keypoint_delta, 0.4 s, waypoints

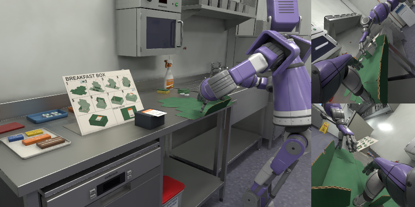R 387 385 1642, -32 94 -13, -87 -34 -35, 78, tips 15 1 125, 21 93 125, 4 94 125, -12 94 122. L 288 385 1442, -17 88 45, -18 42 -89, 94, tips 15 8 124, 21 -101 125, 4 -101 125, -12 -102 122. Base. Camera 1344, 0 26 97, 100 -1 0

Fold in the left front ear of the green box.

R477509487540498506516522524t500499500i500501500m500500500r500500500 L521510448485495537508467525t500500500i500500500m500500500r500499500 B500500500
